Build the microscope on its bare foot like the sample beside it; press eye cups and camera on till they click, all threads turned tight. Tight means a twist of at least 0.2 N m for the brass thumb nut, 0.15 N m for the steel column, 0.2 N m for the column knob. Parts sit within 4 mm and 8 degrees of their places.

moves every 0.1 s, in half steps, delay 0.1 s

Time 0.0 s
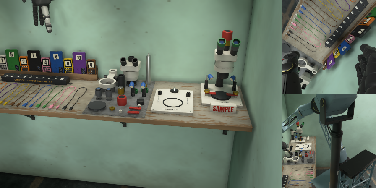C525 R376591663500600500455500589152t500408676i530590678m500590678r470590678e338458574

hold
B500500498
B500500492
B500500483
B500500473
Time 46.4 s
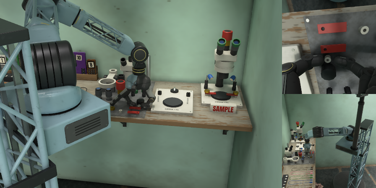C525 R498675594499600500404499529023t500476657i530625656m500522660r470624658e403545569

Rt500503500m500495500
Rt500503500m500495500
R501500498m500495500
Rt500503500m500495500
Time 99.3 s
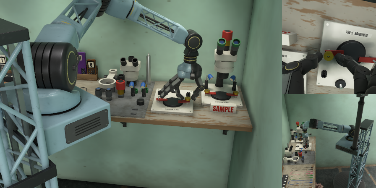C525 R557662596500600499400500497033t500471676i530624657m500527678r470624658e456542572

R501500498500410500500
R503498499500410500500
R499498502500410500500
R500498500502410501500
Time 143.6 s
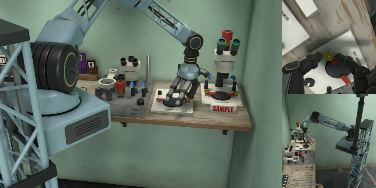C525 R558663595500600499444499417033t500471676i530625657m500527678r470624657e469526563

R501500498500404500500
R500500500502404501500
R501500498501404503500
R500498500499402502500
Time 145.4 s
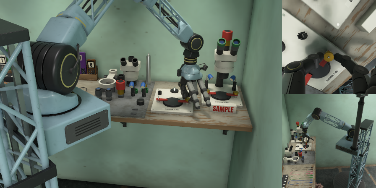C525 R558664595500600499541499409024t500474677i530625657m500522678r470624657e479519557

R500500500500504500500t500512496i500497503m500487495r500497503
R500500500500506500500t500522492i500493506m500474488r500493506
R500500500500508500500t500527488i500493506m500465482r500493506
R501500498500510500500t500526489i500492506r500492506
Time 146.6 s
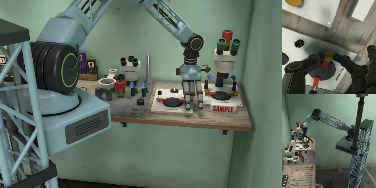C525 R558664595500600499512499401020t500477676i530601673m500520677r470601674e476522560

R501498498500516500500i500494503
R500500500500496500500
hold
hold
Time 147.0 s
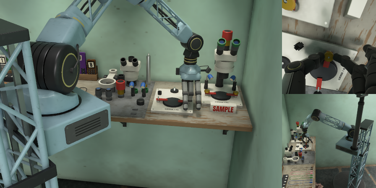C525 R558664595500600499510499401020t500477676i530595676m500520677r470598675e476522560

hold
hold
Rt500515494m500478491r500499500
Rt500503499m500496499r500499500
Rt500499500m500501500r500501500
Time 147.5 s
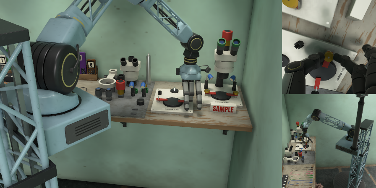C525 R558664595500600499511499401021t500476676i530595676m500521678r470597675e476522560

Rr500501500
Rt500499500
Rm500500499
Rt500496500m500503500
Rt500495500i500514493m500505500r500512493
Rt500495500i500519490m500505501r500515491
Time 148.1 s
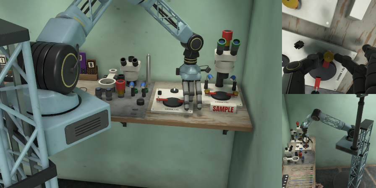C525 R558664595500600499510499401028t500473676i530595676m500524677r470599675e476522560

Rt500498500i500522486r500515490
Ri500516488m500501500r500512491
Ri500509493r500511491
Ri500507494r500509493
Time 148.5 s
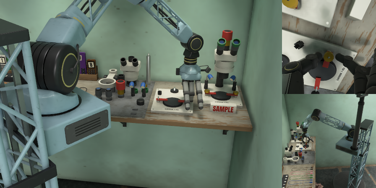C525 R558664595500600499510499401034t500470676i530620661m500527678r470619662e476522560

R500498500r500506495
R501494498
R501480498i500502498
R493462502500496500500
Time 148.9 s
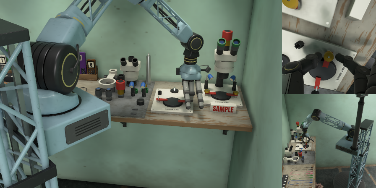C525 R558663595500600499510499401034t500470676i530623658m500527678r470624657e475521559

R476442508500484500500
R451432516500468500500
R425432530500448500500
R403442537500434500500
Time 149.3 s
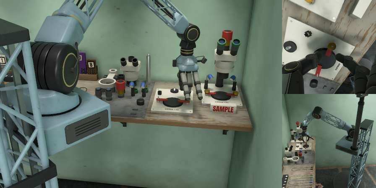C525 R549650598500600499530499405034t500470676i530623659m500527678r470624657e468510556

R391454541500426500500
R389460540500424500500
R389466542499424502500e436462487
R389472542499426502500e435472491
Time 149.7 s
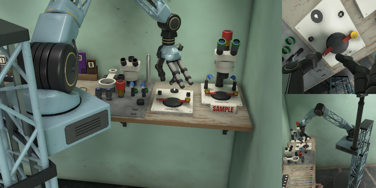C525 R530643606501600500570499428034t500470676i530623659m500527678r470624657e459501553

R389484540499426502500e429484497
R399494537502432501500e439492499
R421514531500444500500
R444528520499462502500
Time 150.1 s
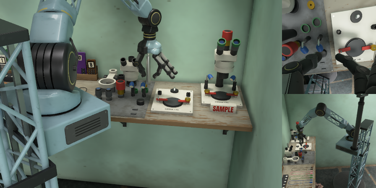C525 R509640614501600500595500470034t500470676i530623659m500527678r470624657e446497552

R473534509499480502500
R492526504
hold
hold
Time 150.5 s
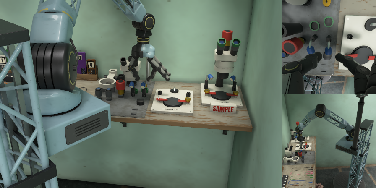C525 R504646616500600500599500483034t500470676i530623659m500527678r470624657e444500554

hold
hold
R501510498
R499522497
R499536497
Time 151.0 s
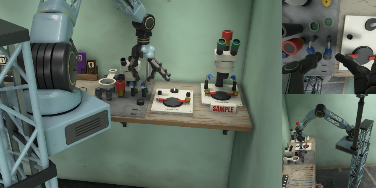C525 R504647616500600500598500482034t500470676i530623659m500527678r470624657e445501554

R500542500
R500536500
R502524501
R501512498
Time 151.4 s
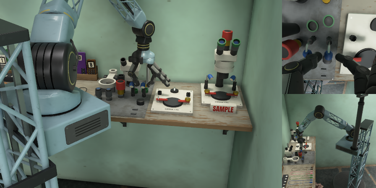C525 R504654616500600500598500482034t500470676i530623659m500527678r470624657e446504557

hold
hold
hold
Rt500504500i500502498m500497500
Rt500505500m500496500
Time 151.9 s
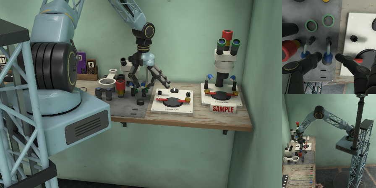C525 R504656616500600500598500482034t500470676i530623659m500527678r470624657e446505557

Rt500505500m500496500
Rt500505500m500496500
Rt500505500m500496500
Rt500505500m500496500
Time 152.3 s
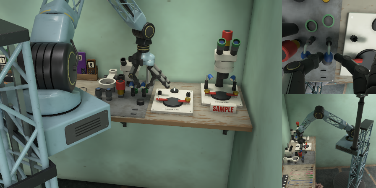C525 R504656616500600500598500482024t500475676i530622660m500522678r470624657e446505557

Rt500501500m500499500
Rt500504498i500502498m500494498r500499501
Rt500508497i500498501m500487495r500494505
Rt500511495i500494505m500482493r500493506
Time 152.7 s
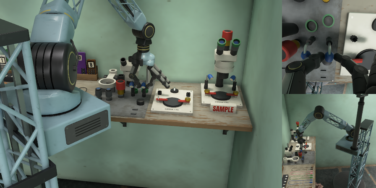C525 R504655616500600500598500482021t500477676i530622660m500522678r470624657e446505557

R500490500t500511496i500493506r500492506
R500476500i500494504r500492506
R511456500500504500500i500495504r500492506
R531440497498510499500i500495503r500492505
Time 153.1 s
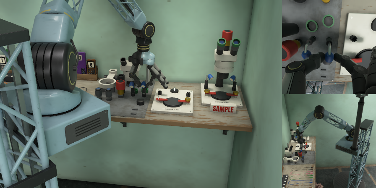C525 R504654616500600500598500482018t500478675i530613667m500520677r470615665e446504556

R565440496498522499500i500494504r500492505
R598456493498536499500r500492505
R625478490497546501500i500495503r500492505
R633492491497550501500i500497501r500492504
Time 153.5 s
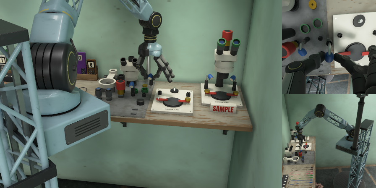C525 R518642615500600499593499464018t500478675i530606672m500520677r470605672e452503555

R633498491499550502500
R629504490499550502500i500497501
R619506490499546502500i500495502r500496501
R599512492499538502500i500494503
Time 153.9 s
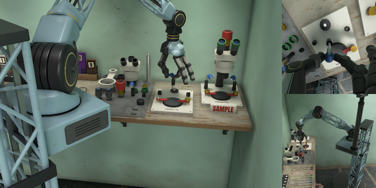C525 R541642613498600498578500438018t500478675i530602673m500520677r470598675e463511558

R568514495500526500500i500494503r500498501
R536518496
R511516500501504498500
R502508501
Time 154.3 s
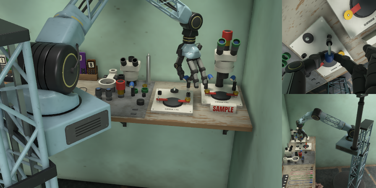C525 R557645611497600497565500424018t500478675i530595676m500520677r470595676e473520560

R500502500
hold
hold
hold
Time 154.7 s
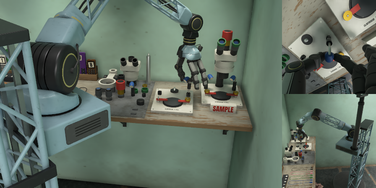C525 R557646612497600498564500423018t500478675i530595676m500520677r470595676e473520560

hold
R497500501499500497500
R494500504498500495500
R492502504496500492500
R497506501
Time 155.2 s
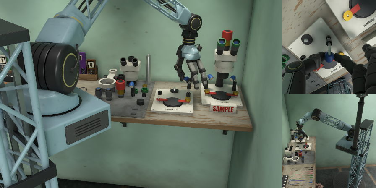C525 R556646612499600497564498423018t500478675i530595676m500520677r470595676e472520560

R501510498
R502510501
R500510500
R500508500
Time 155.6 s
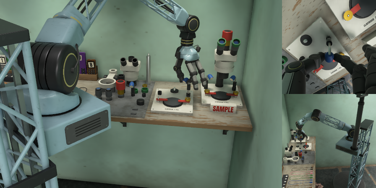C525 R556648612501600496564496423018t500478675i530595676m500520677r470595676e470522561

R500510500
R500510500
R500510500
R500508500
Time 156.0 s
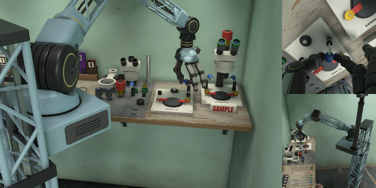C525 R556650612501600496564496423018t500478675i530595676m500520677r470595676e470523562

R500510500
R500510500
R500508500
hold
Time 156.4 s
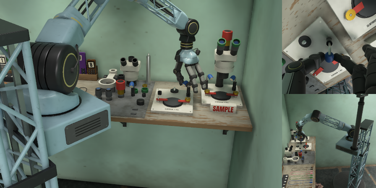C525 R556652612501600496564496423018t500478675i530595676m500520677r470595676e471524562

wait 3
Rt500505498m500491497
Rt500501500m500499500
Rt500499500m500501500
hold
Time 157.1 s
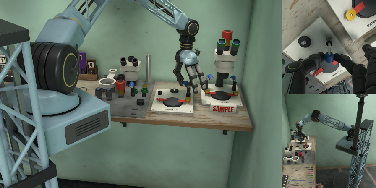C525 R556652612501600496564496423020t500478675i530595676m500521677r470595676e471524562

Rt500499500m500500499
Rt500499500m500501500
Rt500494500i500502499m500505500r500502499
Rt500492500i500515492m500507500r500515492
Rt500494500i500522487m500505500r500520489
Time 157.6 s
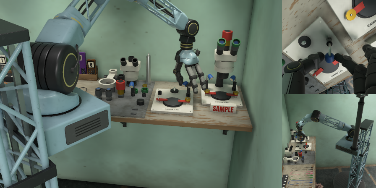C525 R556652612501600496564496423027t500474676i530596676m500525678r470596676e471524562

Ri500522486r500520488
Ri500514489r500515489
Ri500509493r500510492
R501490498i500504496
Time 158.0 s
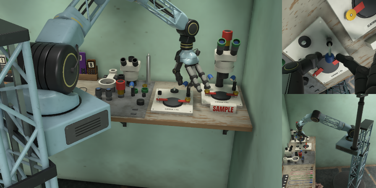C525 R556652612501600496564496423035t500470676i530619662m500528678r470620662e471524562

R501474498r500505496
R493448502500510500500i500505496
R479420505500528500500r500502498
R462412510500548500500r500502498
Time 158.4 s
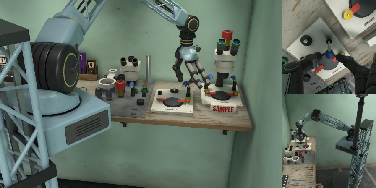C525 R554643613501600496558496418035t500470676i530623659m500528678r470623659e468519561

R449428511500568500500
R439450514500580500500r500503497
R436462517500584500500
R437464521502584501500
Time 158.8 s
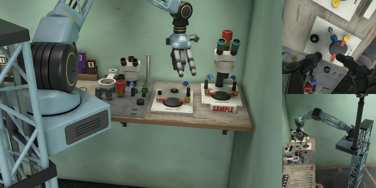C525 R545632615500600497517497401035t500470676i530625657m500528678r470622659e458514561

R440468529502584501500
R445470539500582500500e439518516
R446472548500580500500e442530519
R449472558500578500500
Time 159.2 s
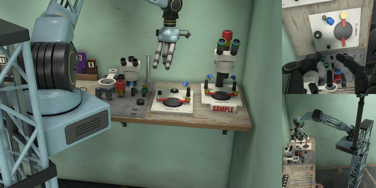C525 R533625622499600499460498408035t500470676i530625657m500528678r470622659e445514562

R453472564500576500500
R457472570500574500500
R457476576500570500500
R460476581500568500500
